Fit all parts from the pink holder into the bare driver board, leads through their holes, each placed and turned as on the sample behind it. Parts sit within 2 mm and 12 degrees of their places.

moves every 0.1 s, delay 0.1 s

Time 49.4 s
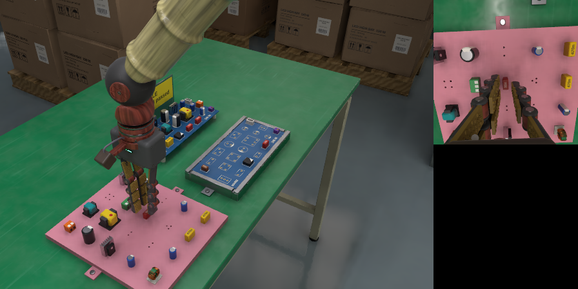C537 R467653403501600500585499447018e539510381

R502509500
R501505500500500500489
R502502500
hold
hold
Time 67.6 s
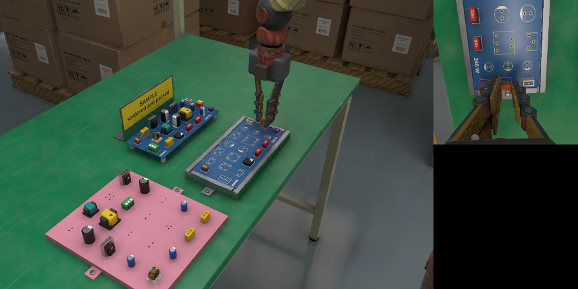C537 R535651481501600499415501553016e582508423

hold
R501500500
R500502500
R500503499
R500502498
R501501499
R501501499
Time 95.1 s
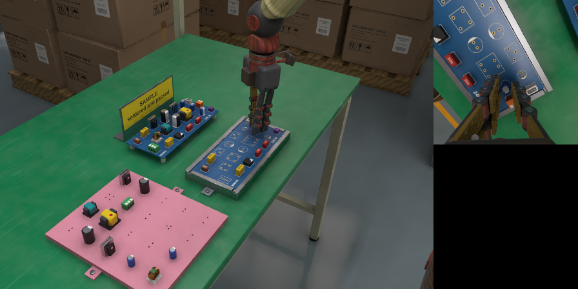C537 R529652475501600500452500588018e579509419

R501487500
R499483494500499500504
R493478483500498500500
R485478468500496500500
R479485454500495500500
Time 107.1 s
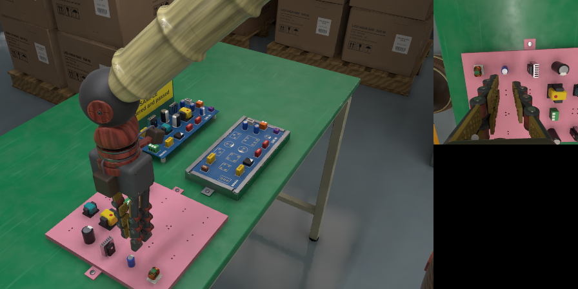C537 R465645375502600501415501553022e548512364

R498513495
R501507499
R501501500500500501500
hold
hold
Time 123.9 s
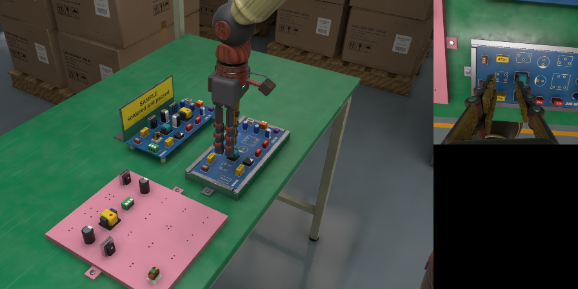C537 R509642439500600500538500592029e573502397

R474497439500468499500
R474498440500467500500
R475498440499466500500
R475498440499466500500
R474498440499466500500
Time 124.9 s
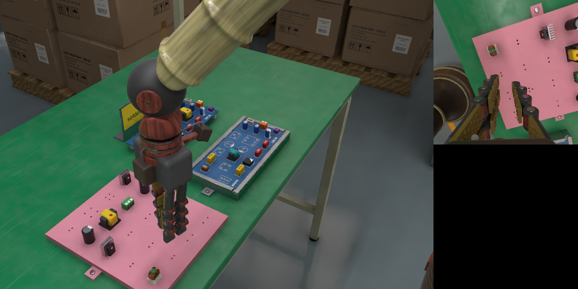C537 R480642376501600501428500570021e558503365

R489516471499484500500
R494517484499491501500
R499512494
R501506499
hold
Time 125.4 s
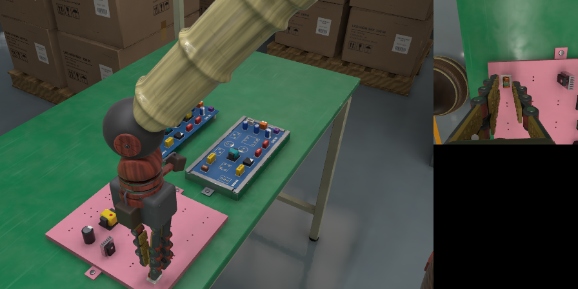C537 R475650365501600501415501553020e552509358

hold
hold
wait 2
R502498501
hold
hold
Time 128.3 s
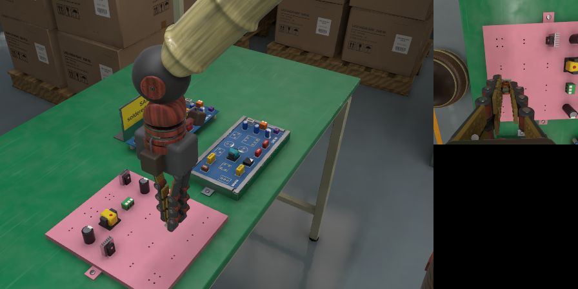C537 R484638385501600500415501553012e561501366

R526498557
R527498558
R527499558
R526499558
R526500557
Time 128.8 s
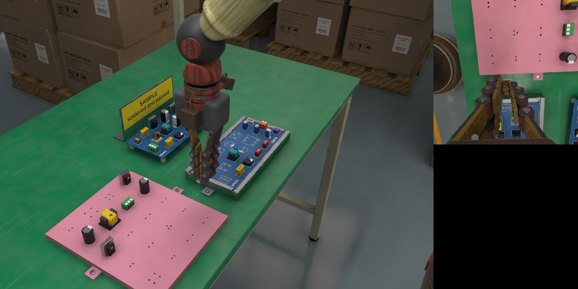C537 R497639415501600499415501553012e567499381

R524503552
R521507546
R516512535
R512516523
R506518511
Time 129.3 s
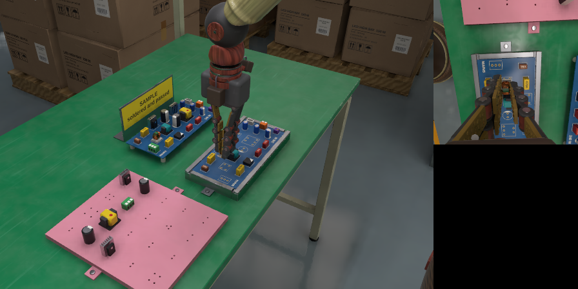C537 R508643438501600499415501553012e572502395

R503517503
R501512500500500501500
R501506499
R502502500
hold
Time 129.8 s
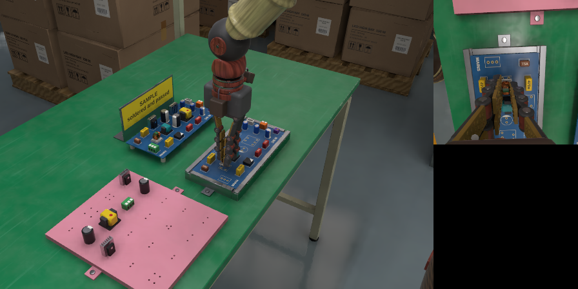C537 R508650440501600499415501553012e570506398

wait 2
R501499500
R501500500
R501502499
R500502499
R500502499
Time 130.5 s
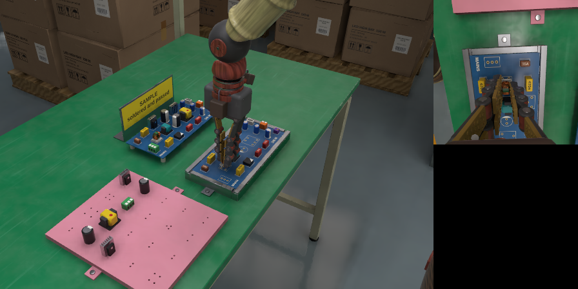C537 R508651440501600499415501553012e569507399

R501501500
R502501500
R502501500
hold
hold
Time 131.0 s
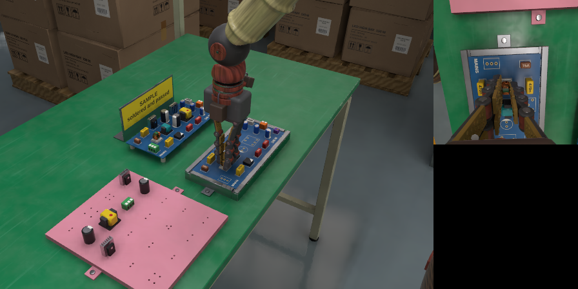C537 R508653440500600499415501553012e569508399

R501498500
hold
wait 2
R502498500500500500510
R502498500500500500506
hold
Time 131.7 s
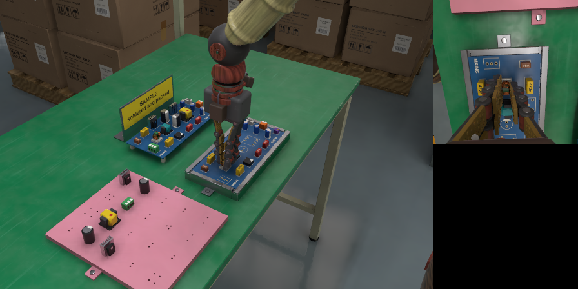C537 R508653440501600499415501553012e569508399

hold
hold
hold
R501498500
R501495500
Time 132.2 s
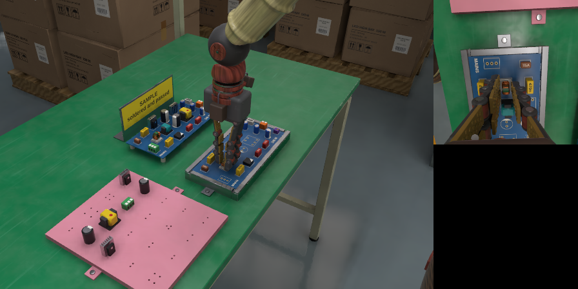C537 R508653440501600499415501553018e569508399

R501491500
R501484500
R497479498500500500513
R486475494
R472477488
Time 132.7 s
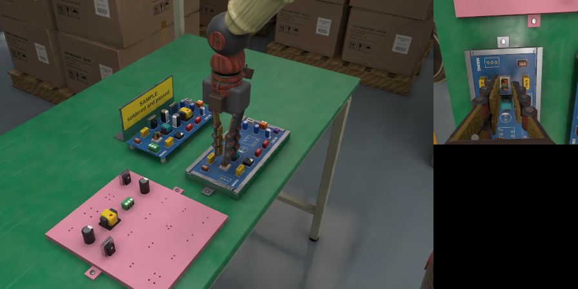C537 R507646439501600500415501553018e570505397

R456483481
R446491477
R442496476
R444499477
R450503479
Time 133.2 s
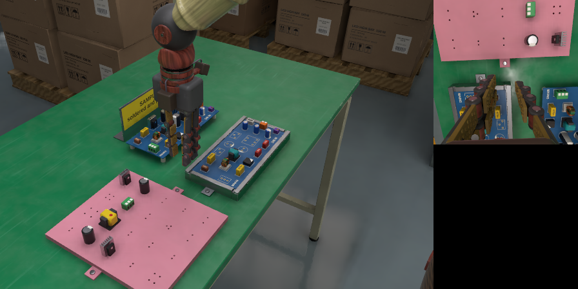C537 R481640429502600500415502553031e560510391

R459507482
R470513487
R481515492
R493513497
R500507500501500501500
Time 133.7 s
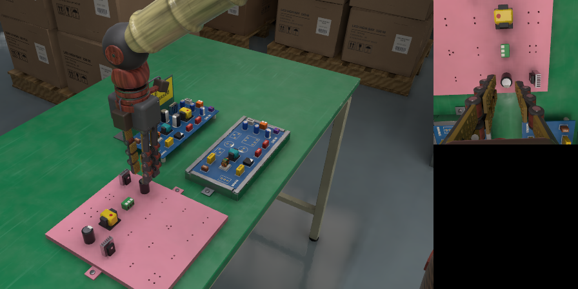C537 R463647422502600500415502553031e548525388

hold
hold
hold
hold
hold
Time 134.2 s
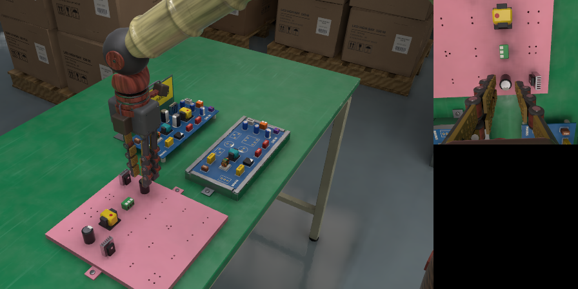C537 R463648422501600501415501553031e547526387

R502504500
R502508500
R502510500
R501506500500500501486
R502502500
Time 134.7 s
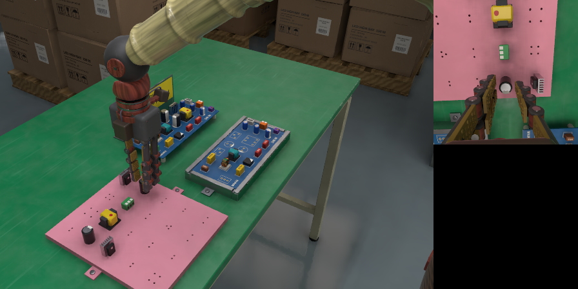C537 R463652422501600500415501553031e546528388

hold
hold
hold
hold
R501498500
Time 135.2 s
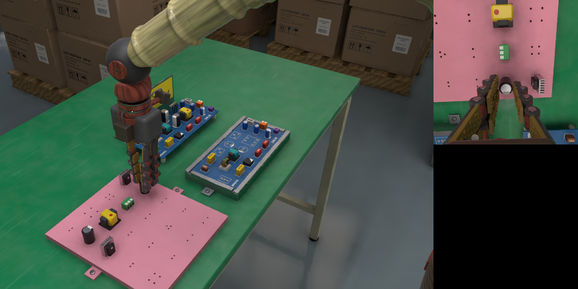C537 R463653422501600500415500553021e547528388

hold
hold
R502494500
R502490500
R501483500
R502478500500501500500
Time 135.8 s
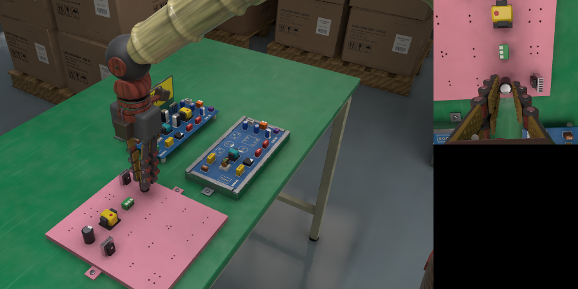C537 R463650422501600501415500553020e547527388

R504475502499508499500
R508474504499518499500
R516474510500530500500
R525476515500539500500
R532482518499546500500
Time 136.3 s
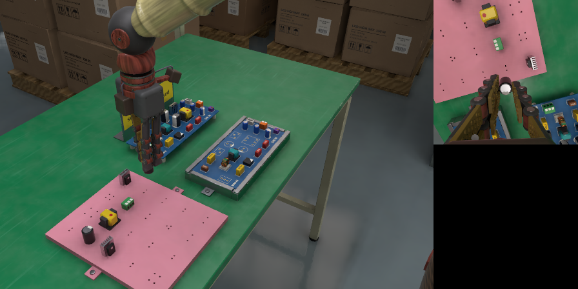C537 R467638425501600500437500577020e551519388

R533487520499550499500
R534493521499551499500
R534496521500551499500
R535498520500552499500
R535497521500552499500
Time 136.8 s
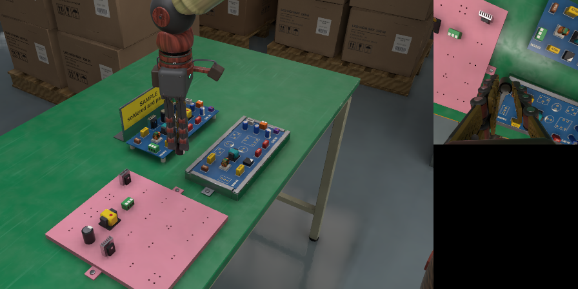C537 R484634435501600499522501597020e561509393

R535498521500552499500
R534498521500552500500
R535498521501552499500
R535499521501551499500
R534500521500551500500
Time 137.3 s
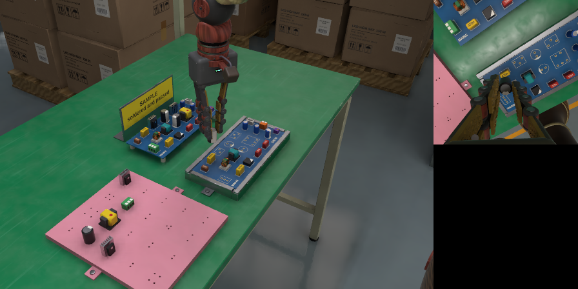C537 R502634446501600499592500538020e571503398

R534502520500551500500
R532505519500547499500
R528508516501540499500
R519510512501530500500
R513513507501520500500
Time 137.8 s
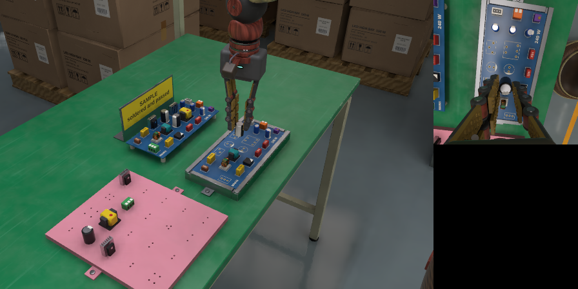C537 R518638456500600499591499458020e578501403

R507516503500510500500
R503517500
R501513500
R501508500
R501502500
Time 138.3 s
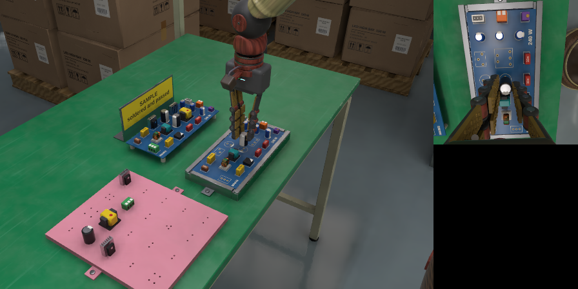C537 R520646457501600499585499447020e577505406

hold
hold
hold
R501500500
R501502499
R501503499
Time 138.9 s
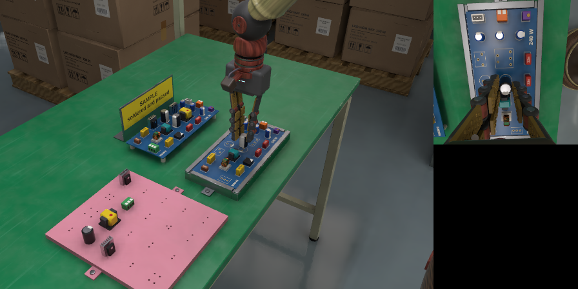C537 R520647457500600499585499447020e577506406

R501502500
R502502501
R502502500
R502502500
R501501500
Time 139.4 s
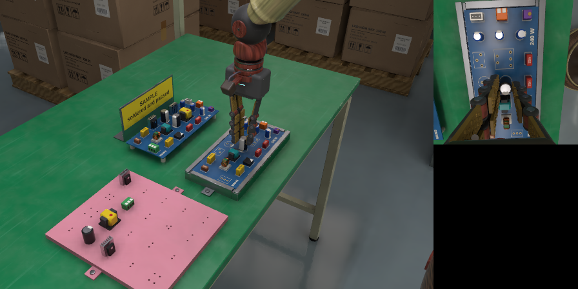C537 R520649457500600499585499447020e576507407

R501500500
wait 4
R501500499
hold
hold
R501498500
hold
hold
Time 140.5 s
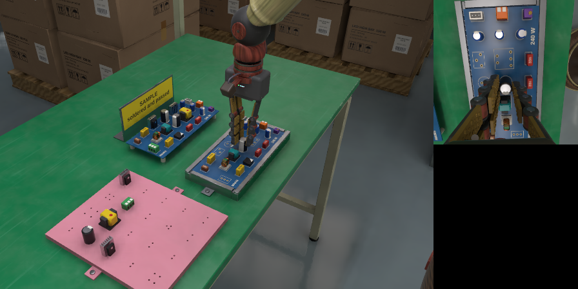C537 R520650457501600499585499447020e576507407

hold
R502498500500500500510
R502498500500500500506
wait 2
R501499500
hold
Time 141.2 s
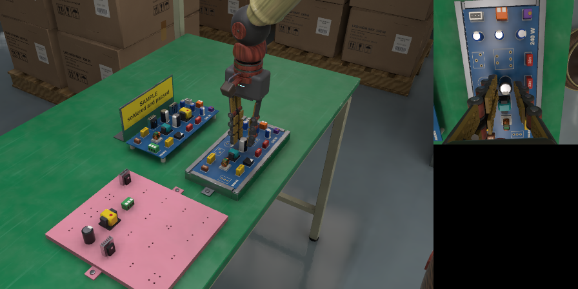C537 R520650457501600499585499447026e576507407

R501498500
R501495500
R502492499
R502488499
R498484497500500500513
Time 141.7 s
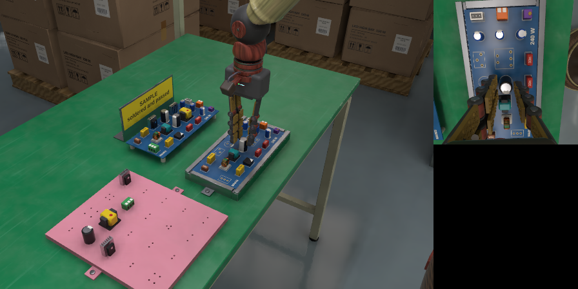C537 R520648457501600499585499447026e576506407

R489480490
R478479481
R466483471
R459490465
R456496462
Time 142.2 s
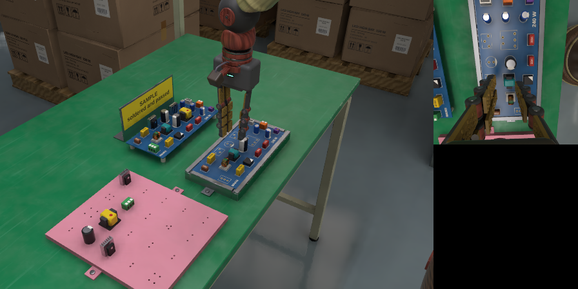C537 R511640450501600500585499447034e574503401

R456497462
R457497462
R457498462
R457499463
R457498463
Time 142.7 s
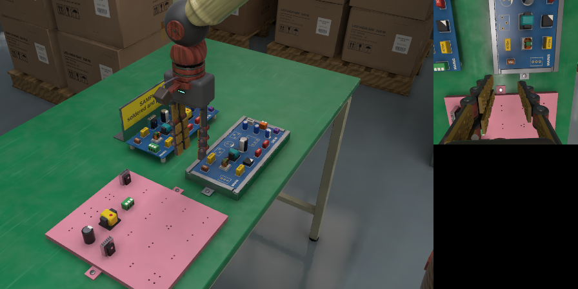C537 R487639430502600500585499447039e562508391

R457498463
R457498462
R457500462
R458503464
R462508468
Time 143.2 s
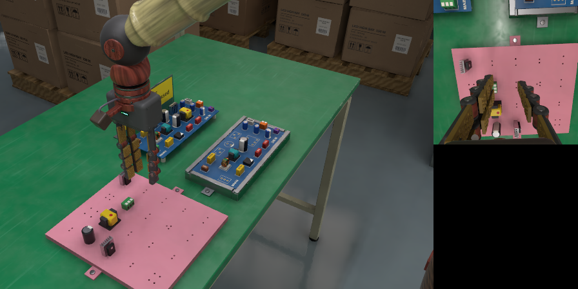C537 R463639410502600500585499447039e549518381

R470512474500500501500
R481518482
R490518490
R498514496
R501506499
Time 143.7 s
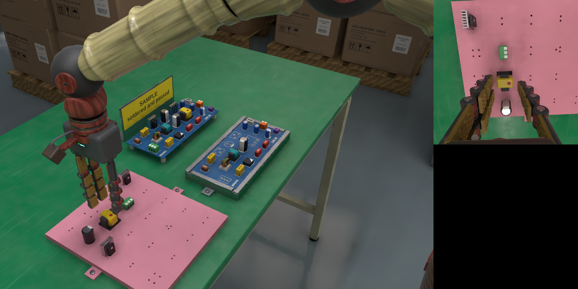C537 R448648398502600500585498447039e540532375

R502501500
hold
hold
R502505501
R502510501
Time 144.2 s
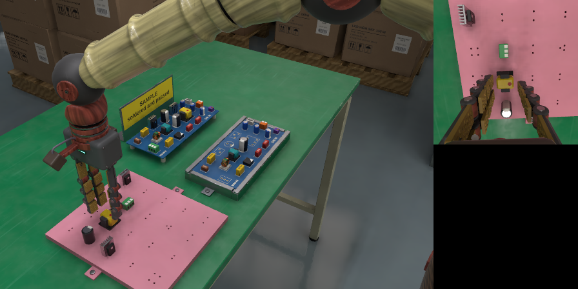C537 R448650398501600500585499447039e540533375

R502511501
R501507500500500500487
hold
hold
hold
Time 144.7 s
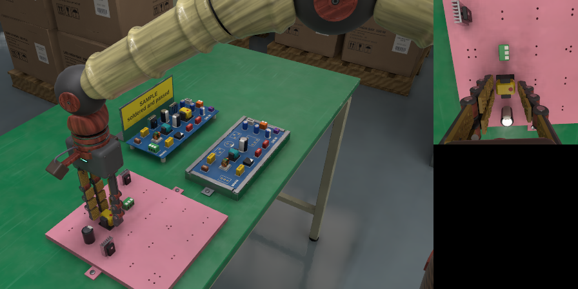C537 R448655398502600500585499447039e539537375

R502498500
hold
hold
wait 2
R502495500
R502490500
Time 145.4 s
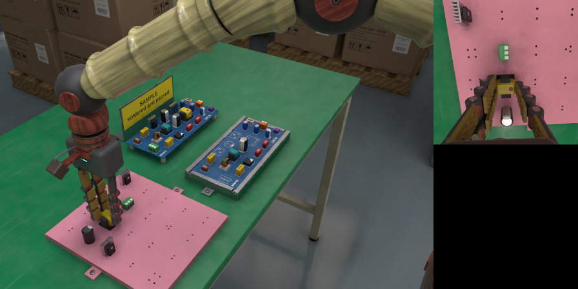C537 R448654398501600500585499447030e539536376

R501482500
R502476501
R506468504
R512465509
R524466520
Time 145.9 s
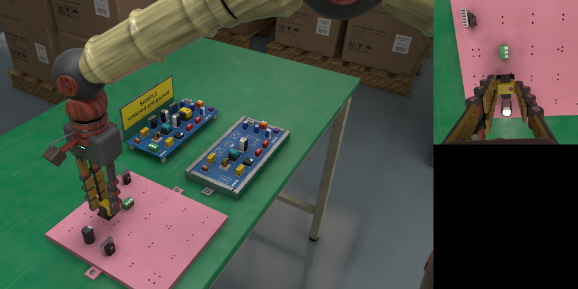C537 R449646399501600500585499447030e541530375

R536472530500500500500
R543482537
R544489539
R545496539
R544497539
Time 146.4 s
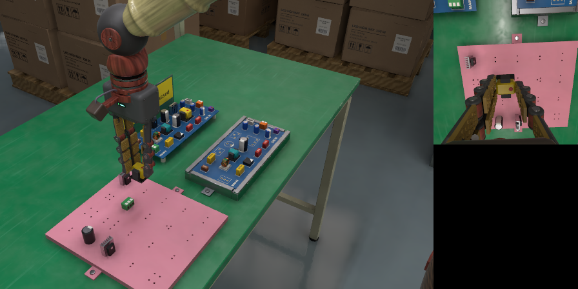C537 R466634414500600500585500447030e553514382

R545498539
R546498539
R546498540
R545498539
R544498539500500500500
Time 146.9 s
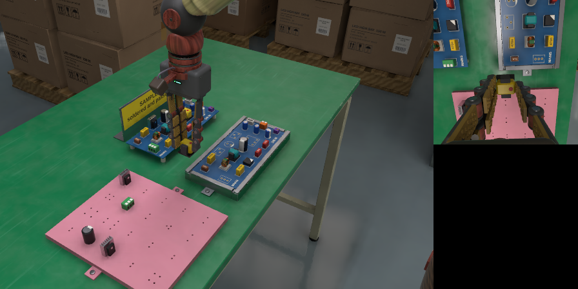C537 R490634435500600500585499447030e565505392

R545498539
R546499539
R545499539
R542503536
R536506532
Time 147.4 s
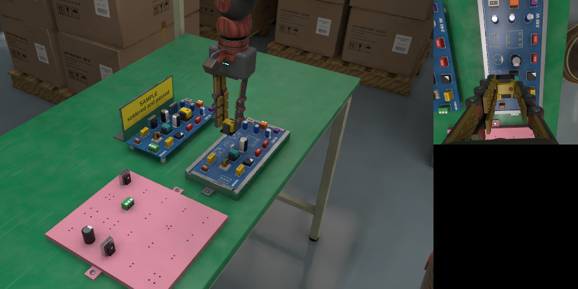C537 R513635455500600499585500447030e577501402

R527512523
R518517515
R510521507
R503522502
R501517499
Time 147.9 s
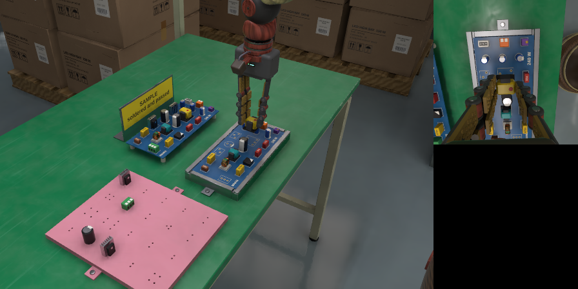C537 R525643466500600499585499447030e581505410

R501510499
R501504500
hold
hold
hold
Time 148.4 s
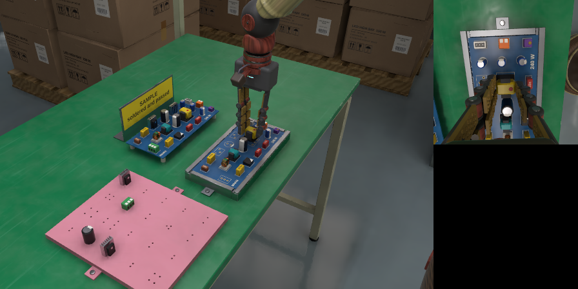C537 R525649466500600499585499447030e580508412

hold
hold
R501497499
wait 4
R501500499
R500502499
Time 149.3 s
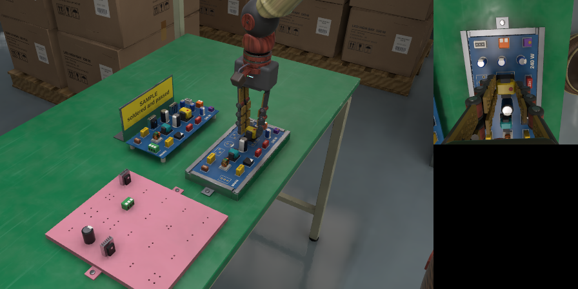C537 R525649466500600499585499447030e580508411

R501503499
R501502500
R502501500500500500500
R502502500
R502503500
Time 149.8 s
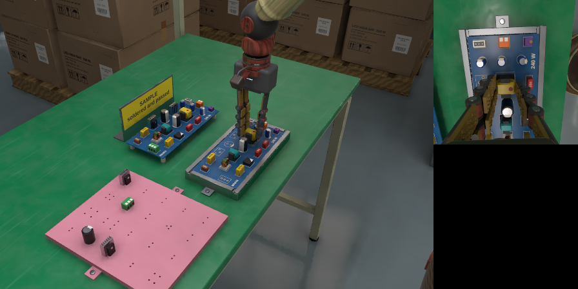C537 R525650466501600499585499447030e579509412

R501498500
hold
hold
hold
hold
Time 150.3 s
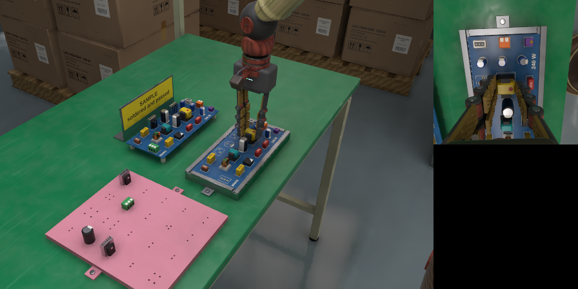C537 R525650466501600499585499447030e579509412

hold
R502498500
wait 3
R501500500
R501501500
R501501499
